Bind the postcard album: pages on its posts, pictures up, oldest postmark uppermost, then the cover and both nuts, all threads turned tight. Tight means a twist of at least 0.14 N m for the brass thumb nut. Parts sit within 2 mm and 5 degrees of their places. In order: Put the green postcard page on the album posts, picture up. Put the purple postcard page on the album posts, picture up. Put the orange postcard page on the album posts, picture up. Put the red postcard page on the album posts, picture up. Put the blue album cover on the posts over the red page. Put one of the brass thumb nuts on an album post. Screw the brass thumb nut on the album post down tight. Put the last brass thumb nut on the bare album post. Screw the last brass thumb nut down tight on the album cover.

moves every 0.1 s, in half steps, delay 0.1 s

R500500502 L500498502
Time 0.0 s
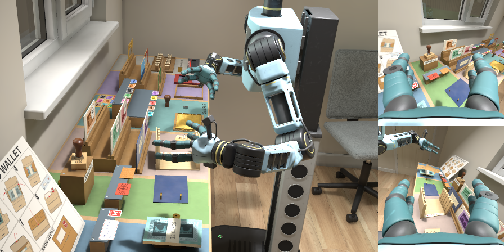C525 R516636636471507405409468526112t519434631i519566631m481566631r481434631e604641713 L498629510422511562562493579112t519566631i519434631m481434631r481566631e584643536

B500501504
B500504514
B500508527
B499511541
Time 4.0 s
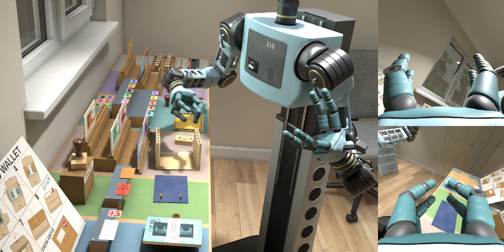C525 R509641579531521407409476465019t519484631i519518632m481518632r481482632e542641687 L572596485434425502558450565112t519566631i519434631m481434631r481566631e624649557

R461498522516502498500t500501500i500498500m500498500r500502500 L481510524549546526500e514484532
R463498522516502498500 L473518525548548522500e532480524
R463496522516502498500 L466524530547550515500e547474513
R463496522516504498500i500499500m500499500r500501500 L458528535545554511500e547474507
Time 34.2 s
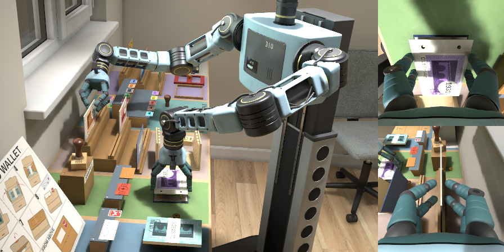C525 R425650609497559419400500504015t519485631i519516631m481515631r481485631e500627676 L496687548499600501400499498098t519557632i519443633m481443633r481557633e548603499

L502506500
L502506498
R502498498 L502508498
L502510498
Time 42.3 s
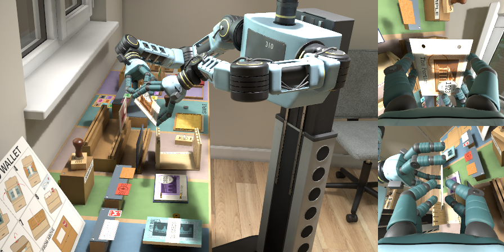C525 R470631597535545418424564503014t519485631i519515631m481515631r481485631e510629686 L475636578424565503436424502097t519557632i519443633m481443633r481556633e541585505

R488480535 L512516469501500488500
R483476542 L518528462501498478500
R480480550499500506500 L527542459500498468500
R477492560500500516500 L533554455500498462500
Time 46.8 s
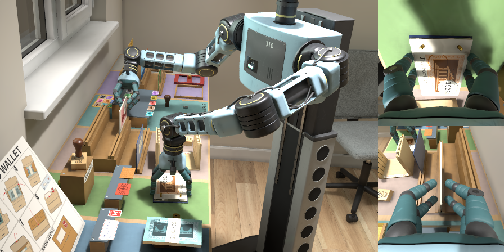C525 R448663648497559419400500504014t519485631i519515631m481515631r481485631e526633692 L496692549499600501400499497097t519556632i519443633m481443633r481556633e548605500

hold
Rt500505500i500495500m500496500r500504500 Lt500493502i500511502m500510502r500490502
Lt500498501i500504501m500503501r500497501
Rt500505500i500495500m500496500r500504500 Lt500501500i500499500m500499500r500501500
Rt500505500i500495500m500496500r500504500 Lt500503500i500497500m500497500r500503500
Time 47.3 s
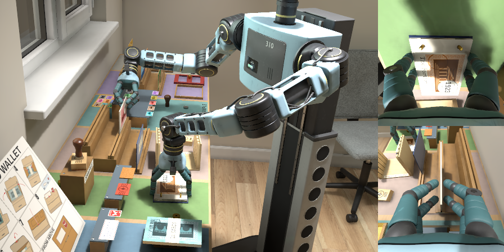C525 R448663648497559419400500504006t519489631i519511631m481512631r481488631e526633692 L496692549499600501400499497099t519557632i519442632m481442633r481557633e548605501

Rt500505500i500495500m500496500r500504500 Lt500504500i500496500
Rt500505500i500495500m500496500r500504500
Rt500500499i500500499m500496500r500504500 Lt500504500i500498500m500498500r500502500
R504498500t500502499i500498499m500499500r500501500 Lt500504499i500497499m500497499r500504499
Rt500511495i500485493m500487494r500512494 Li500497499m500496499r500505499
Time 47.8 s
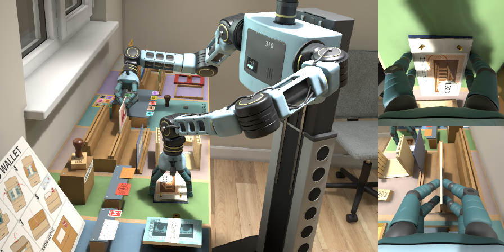C525 R448663648497559419400500504001t519492632i519509632m481509631r481492631e526633692 L496692549499600501400499497109t519563632i519438632m481438633r481560633e548605501

Rt500519491i500473485m500476486r500524486 Lt500502499i500497499r500504498
R502496498t500523486i500466477m500468478r500531478 L502496498r500503498
R502484498r500530479 L504478498t500501500r500502499
R502470498 L504456500m500499500
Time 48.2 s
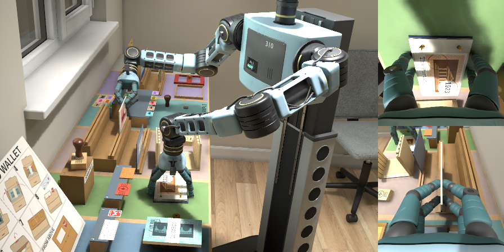C525 R448663648497559419400500504000t519495631i519507631m481507630r481494630e527633692 L496692549499600501400499497112t519565631i519435631m481435632r481565631e548605500

R504450500r500529480 L501432506499502506500i500499500
R507434495 L496416516500502514500e500456484
R515424472499500490500 L493408527499502524500e502450482
R527422443499500478500 L487406541500502534500e499450488
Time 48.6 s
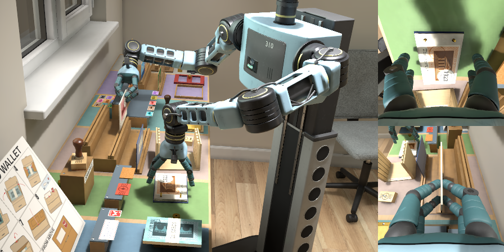C525 R448655647497559419400500504000t519495631i519507631m481507630r481494630e526631693 L495681550494600501400494497112t519566631i519434631m481434632r481566631e548601498

R540432412498500466500 L487406547499502540500
R548444393499498458500 L484406551501502542500
R554450383497498453500 L484406551501502544500
R556454380498498451500e463492488 L484406551501502544500
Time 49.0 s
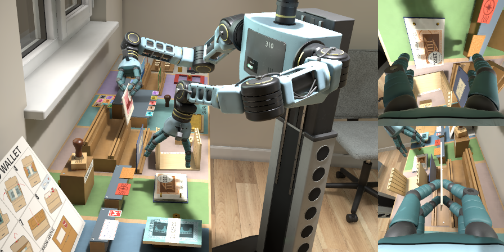C525 R453645636507558419401516504000t519495631i519507631m481507630r481494630e523630694 L493667557475597500403475498112t519566631i519434631m481434632r481566631e548592496

R556456380498500451500 L486406553499504544500
R556456380498500451500 L486408553499504544500
R556458384497500453500 L484408553499504546500
R551460391497500457500 L484408551501502544500
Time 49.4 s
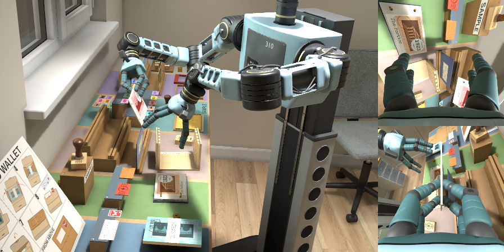C525 R463637613524553419411546503000t519495631i519507631m481507630r481494630e517629691 L489650567448586501414448500112t519566631i519434631m481434632r481566631e547587497

R542466410498500466500 L485412547501502542500
R534474431499500474500 L487420545499502540500
R521484458498500484500 L490434537498502532500
R513490477 L493450527499502524500
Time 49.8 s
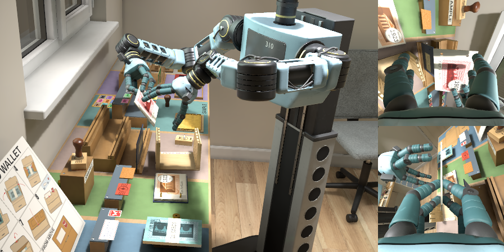C525 R470632599534547419422562503000t519495631i519507631m481507630r481494630e511630686 L485635574429571502429429501112t519566631i519434631m481434632r481566631e544583500

R505494491498500496500 L496468516500502516500
L499484508
hold
hold
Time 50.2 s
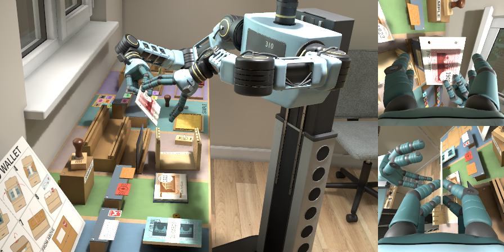C525 R470631597535545418423564502000t519495631i519507631m481507630r481494630e510630684 L484630577424565502435424502112t519566631i519434631m481434632r481566631e543581503

hold
L494504501
L484510502
R504500498 L473516503502500500500
L468520502
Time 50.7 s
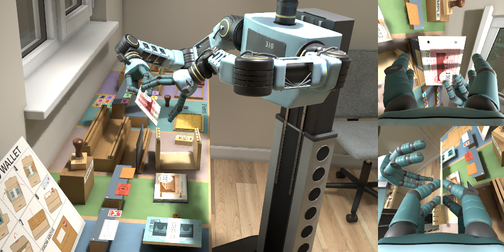C525 R470631597535545418423564502000t519495631i519507631m481507630r481494630e510630684 L483630578423564502436423502112t519566631i519434631m481434632r481566631e542581503

L470522503
L476520501
Rt500521488m500469478 L482516500
L488510499
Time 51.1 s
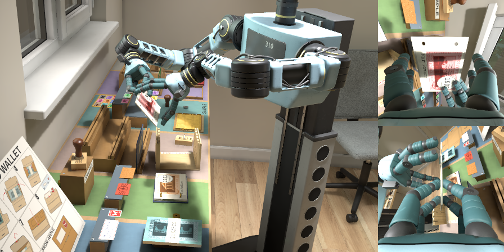C525 R470631597535545418423564502000t519495631i519507631m481507630r481494630e510630684 L478634578424564503436423501112t519566631i519434631m481434632r481566631e541583505

hold
hold
hold
hold
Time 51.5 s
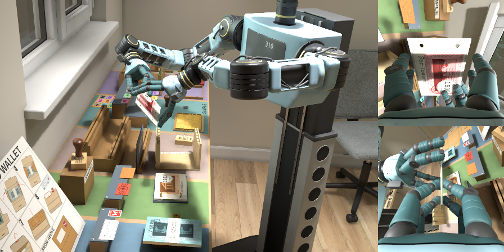C525 R470631597535545418423564502000t519495631i519507631m481507630r481494630e510630684 L475636578423564503436423501112t519566631i519434631m481434632r481566631e541584506

R502498500 Lt500488500i500512500m500512500r500488500
hold
Lt500490499m500510499r500489499
Lt500503500i500499501m500499501r500501501
Lt500499502i500507503m500506503r500495503
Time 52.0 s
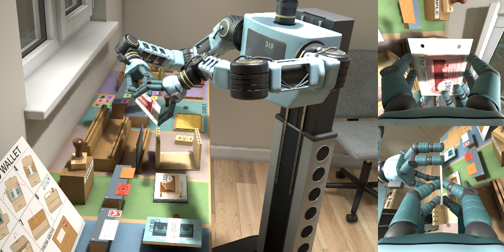C525 R470631597535545418423564502000t519495631i519507631m481507630r481494630e510630684 L475636578423564503436423501099t519556631i519441631m481441631r481556631e541584506

Lt500493503i500515504m500514504r500488504
Lt500491502i500516503m500516503r500485503
Lm500515503
Lr500486502
Li500515503
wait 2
Rt500511495i500482491m500483491r500516492
Rt500501500i500501500m500499500r500501500
Rt500498500i500502500m500502500r500498500
Rt500496500i500504500m500504500r500496500
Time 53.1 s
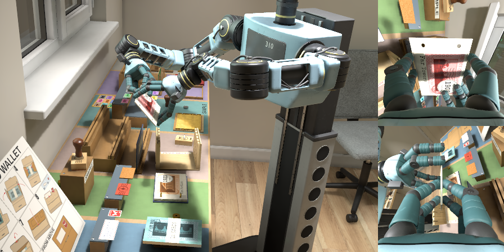C525 R470631597535545418423564502000t519494631i519509631m481508631r481493631e510630684 L476636578423564503436423501097t519556632i519443633m481442633r481556633e541584506

Rt500492499i500506499m500507499r500492499
Rt500491500i500507500m500508500r500492500
Rt500494500i500504500m500504500r500495500
Rt500498500i500501500r500498501
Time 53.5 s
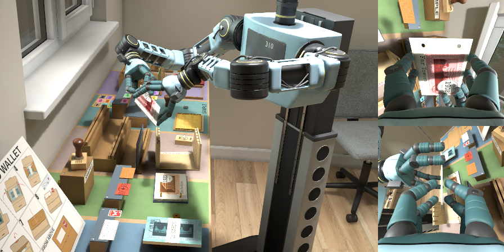C525 R470631597535545418423564502011t519487631i519514631m481514631r481487630e510630684 L475636578423564503436423501097t519556632i519443633m481442633r481556633e541584506

R499494508 L503502492
R493486523 L506506481500500496500
R486478539500500502500 L512516469499498488500
R483476546500500504500 L520528462501498478500
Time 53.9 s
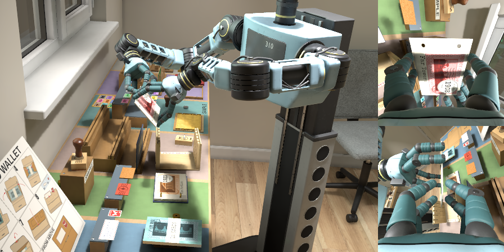C525 R469630599535545418423564502015t519485631i519516631m481516631r481485631e510630685 L476636577424565503435424501097t519556632i519443633m481442633r481556633e541584505

R485488541501500512500 L527542459499498470500
R493512527501500522500 L533554455500498462500
R500534514500500534500 L536562452501498456500
R505550507501500542500 L538566450501498454500
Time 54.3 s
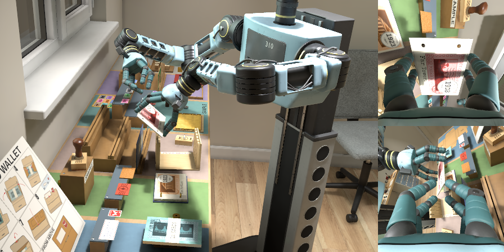C525 R467630606532548418418558502015t519485631i519515631m481516631r481485631e511628688 L480644570437577502423437501097t519556632i519443633m481442633r481556633e544585501

R508556503501500548500 L538566450501498452500
R508558503502500551500 L538566450499498452500
R508560503502500551500 L538564450499496452500
R507560505502502551500 L538566452499496454500
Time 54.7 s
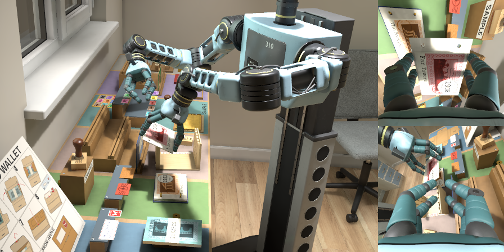C525 R467639606517555418406534503015t519485631i519515631m481516631r481485631e518631690 L486656561460592501408460500097t519556632i519443633m481442633r481556633e547587497

R507562505502502549500 L538566452499498454500
R508564503501502546500 L538568450501498454500
R506562503502500536500 L535570458501498458500
R504558500501500522500 L527576471500498466500e492534515
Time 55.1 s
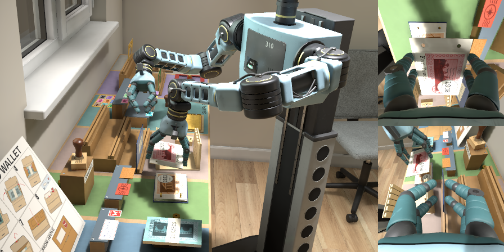C525 R467649607503558419401510504015t519485631i519515631m481516631r481485631e529634692 L492666554483599500401483498097t519556632i519443633m481442633r481556633e548591496

R502546500 L519576488499498476500e487534523
R502532500 L512570503e487532525
R504516500 L505558511
R504506500 L502548514500500500500
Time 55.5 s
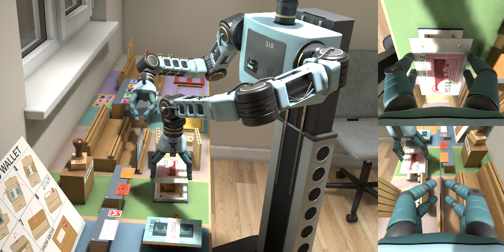C525 R467657607497559419400500504015t519485631i519515631m481516631r481485631e534636691 L496678551500600500400500497097t519556632i519443633m481442633r481556633e546597499

L503538512
L503524508
hold
hold
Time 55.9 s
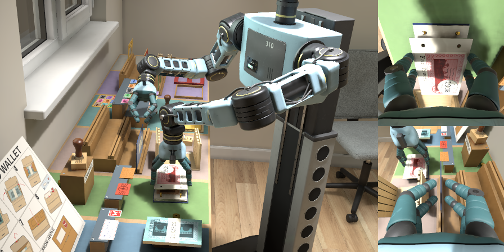C525 R468658607497559419400500504015t519485631i519515631m481516631r481485631e534636691 L496686553500600500400500497097t519556632i519443633m481442633r481556633e545601502

hold
hold
R502512498 L503498490
R504528498500500502500 L502500482
R504538498 L503500474
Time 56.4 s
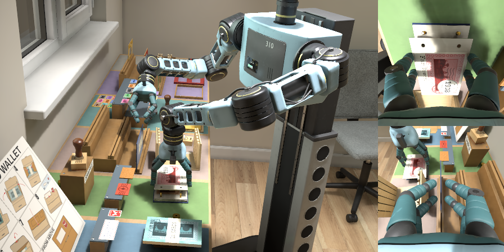C525 R468659607497559419400500504015t519485631i519515631m481516631r481485631e534637691 L496686553500600500400500497097t519556632i519443633m481442633r481556633e545601502

R504542498 L503500474502498502500
R504544498 L504500480
R502544500 L503502488
R502544500 L503504494
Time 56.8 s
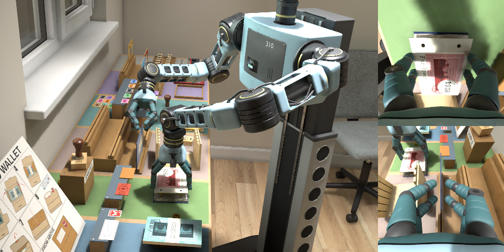C525 R468666607497559419400500504015t519485631i519515631m481516631r481485631e536638690 L496686549499600501400499497097t519556632i519443633m481442633r481556633e547601500

R502540500 L502504498i500513502m500514502r500485502
R502528500 L502506500
L502506500
L502506500
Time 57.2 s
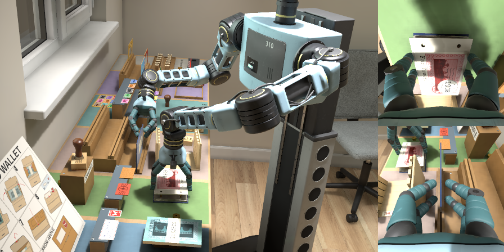C525 R468673607497558419400500504015t519485631i519515631m481516631r481485631e537639688 L496687549499600501400499496098t519556632i519443633m481443633r481556633e547602500

L502506500
L502508500
L502510498
L502512498
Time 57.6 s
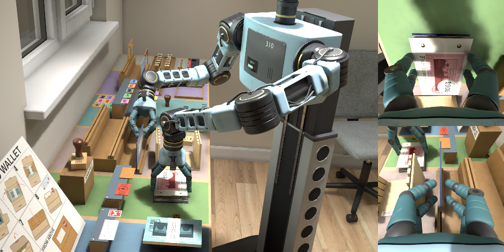C525 R468673607497559419400500504015t519485631i519515631m481516631r481485631e537640688 L496688549499600501400499496098t519556632i519443633m481443633r481556633e547602500

L502512498
L504510500
L504510500
hold
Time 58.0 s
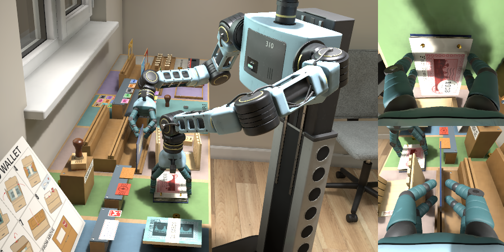C525 R468673607497559419400500504015t519485631i519515631m481516631r481485631e537639688 L496691549499600501400499496098t519556632i519443633m481443633r481556633e547604501

hold
hold
Rt500504500i500495500m500496500r500505500 Lt500494501i500510502m500510502r500489502
R502498498 Lt500498501i500503501m500503501r500496501
Rt500504500i500495500m500496500r500505500 Lt500501500i500499500m500499500r500501500
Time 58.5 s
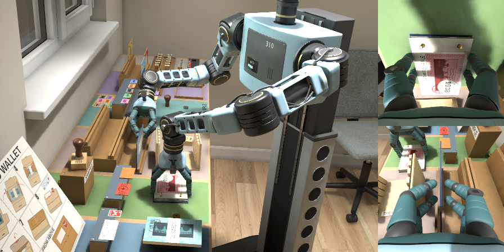C525 R468673607497559419400500504011t519487631i519513631m481514631r481487631e537639688 L496691549499600501400499496098t519557632i519443633m481442633r481556633e547604501

Rt500504500i500495500m500496500r500505500 Lt500503500i500497500m500497500r500503500
Rt500504500i500495500m500496500r500505500 Lt500504500r500504500
Rt500504500i500495500m500496500r500505500
Rt500504501i500499500m500496501r500501500 Lt500504500i500498500m500498500r500503500
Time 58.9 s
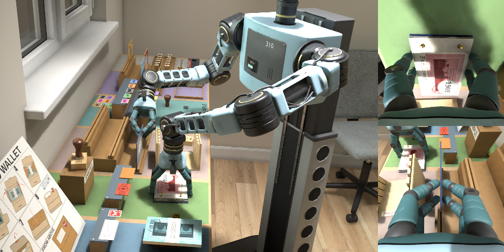C525 R468673607497559419400500504001t519491631i519509631m481509631r481492632e537640688 L496691549499600501400499496105t519561632i519440633m481439633r481560633e547604501

Rt500499500m500496500 Lt500503499i500496499m500497499r500504499
Rt500504498i500491496m500493497r500510496 Lt500503499i500496499m500496499r500504499
Rt500513493i500477488m500481489r500523488 Lt500502499i500496499
Rt500521488i500468479m500471480r500533478 Lm500497499r500502499
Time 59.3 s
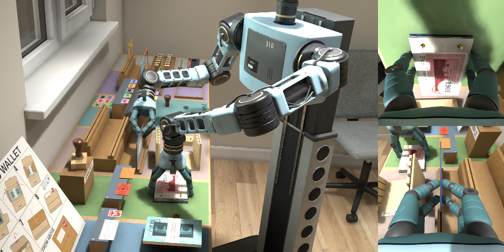C525 R468673607497559419400500504000t519492631i519507631m481507631r481492632e537639688 L496691549499600501400499496112t519564632i519436632m481436632r481564632e547604501

Rt500521487i500468477m500470478r500534476 Lt500501500i500498499r500502499
R502496500m500470479 L502496498t500501500
R502486500i500468478 L502480498
R502474500 L502458500
R504458498 L499434506499502506500
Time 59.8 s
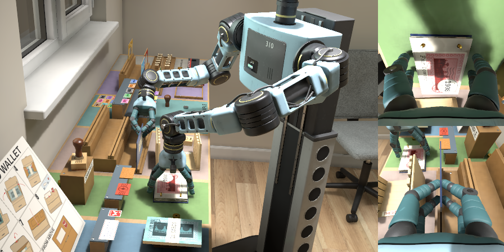C525 R468672607497559419400500504000t519494630i519506631m481506630r481494631e537639688 L496691549499600501400499496112t519566631i519434631m481434631r481566631e547604500

R504444498500500498500 L496416516498502514500e502452482
R504430496499500492500 L491408527499502526500e502446482
R503422492500500484500 L489406539500502534500
R504422486499498474500 L487406547499502540500
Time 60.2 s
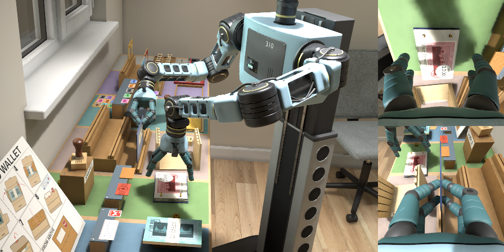C525 R468664607497559419400501504000t519494630i519506631m481506630r481494631e535638690 L495678551492600500400492497112t519566631i519434631m481434631r481566631e548597498

R504426482500498468500 L484406551499504542500
R506430481498498462500 L484406551499504544500
R506434479499500460500 L484408551501504544500
R506436479499500458500 L484408551501502544500
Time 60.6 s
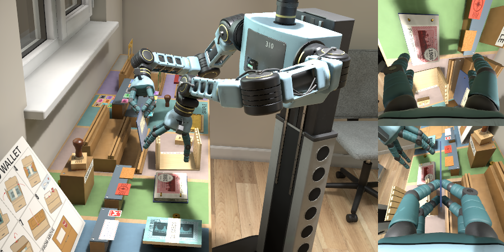C525 R468652604508558419402518503000t519494630i519506631m481506630r481494631e527635690 L491663559468595500405468499112t519566631i519434631m481434631r481566631e548589496

R506436479499500458500 L484408551501502544500
R506438479499498458500 L484408551501502544500
R504440478499498460500 L484410551499504544500
R504446480498500462500 L484414549499504542500
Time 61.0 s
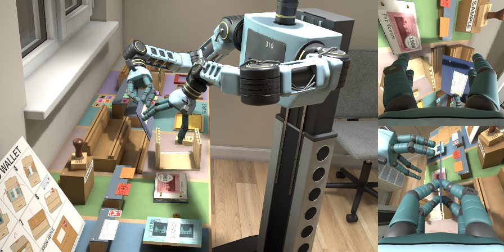C525 R469640600524553419410544503000t519494630i519506631m481506630r481494631e518633688 L488645569443582501418443500112t519566631i519434631m481434631r481566631e546584498

R504450482498500466500 L487422545499504540500
R506460485497500471500 L490434535500502532500
R505468489498500480500 L493450527501502524500
R505480493499500488500 L496470516500500516500
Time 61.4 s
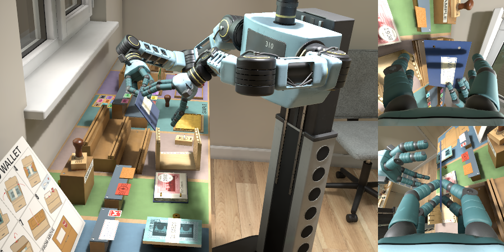C525 R470633598533547418421561502000t519494630i519506631m481506630r481494631e511631684 L485633576427568502432427502112t519566631i519434631m481434631r481566631e544580502

R505488494499500494500 L499484508
hold
hold
hold
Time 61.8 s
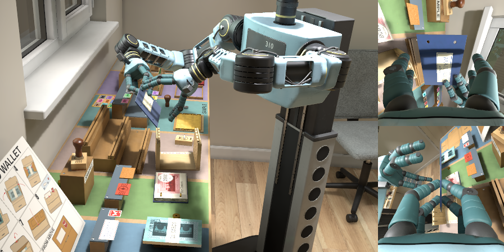C525 R470631597535545418423564502000t519494630i519506631m481506630r481494631e510631683 L484630578423564502436423502112t519566631i519434631m481434631r481566631e543579503

L494504499500500502500
L484512502
L473520503500500504500
L467524504
L470524503
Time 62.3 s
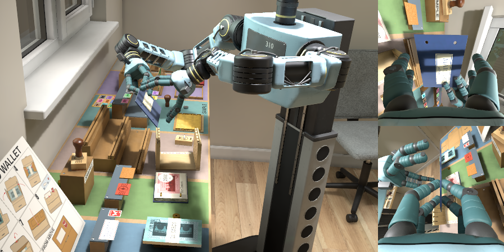C525 R470631597535545418423564502000t519494630i519506631m481506630r481494631e510631683 L481631578423564502436423502112t519566631i519434631m481434631r481566631e542580504

L474522501
L482516500
L490510499
L496504500
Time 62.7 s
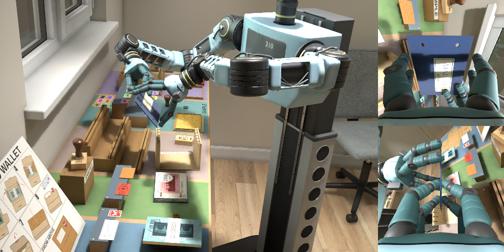C525 R470631597535545418423564502000t519494630i519506631m481506630r481494631e510631683 L476635578422563502437422502112t519566631i519434631m481434631r481566631e541583506

hold
hold
hold
Lt500495500i500505500m500505500r500495500
hold
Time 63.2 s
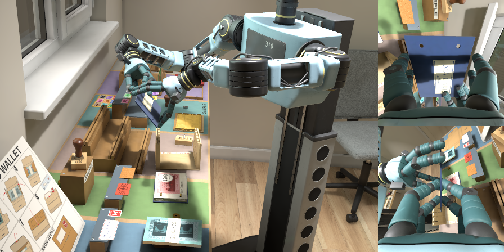C525 R470631597535545418423564502000t519494630i519506631m481506630r481494631e510631683 L475636578422563502437422502112t519566631i519434631m481434631r481566631e540583506

Li500505500r500495500
Lt500496500i500499500m500499500r500495500
Lt500497500m500498500r500495500
Lt500498501i500507502m500507502r500496502
Lt500495502i500517504m500517504r500490503
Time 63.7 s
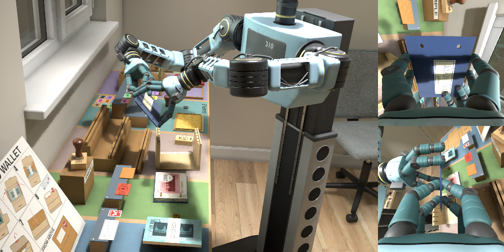C525 R470631597535545418423564502000t519494630i519506631m481506630r481494631e510631683 L475636578422563502437422502108t519560631i519436631m481436631r481560631e541583506

R502498500t500519489i500469479m500470478 Lt500490502i500524504m500524504r500484503
Lt500489502i500521503m500521503r500482503
Li500519503m500519503
Lt500488502i500518503r500481503
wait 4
L502498498
hold
hold
Rt500510495i500483491m500483490r500518490
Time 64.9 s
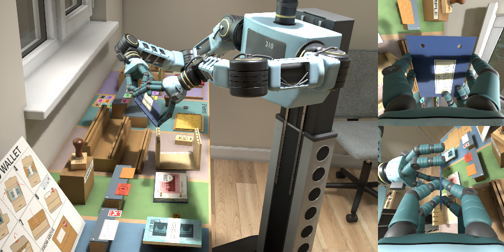C525 R470631597535545418423564502000t519494630i519506631m481506630r481494631e510631683 L475636578422563502437422502103t519559631i519440632m481439631r481559632e541583506

Rt499500500i500499500m500500499r500501500
Rt500498500i500502500m500502500r500498500
Rt500496500i500504500m500504500r500496500
Rt500493500i500507499m500506500r500492499
Rt500493500i500508499m500506500r500492499
Rt500496501i500505500r500495500
hold
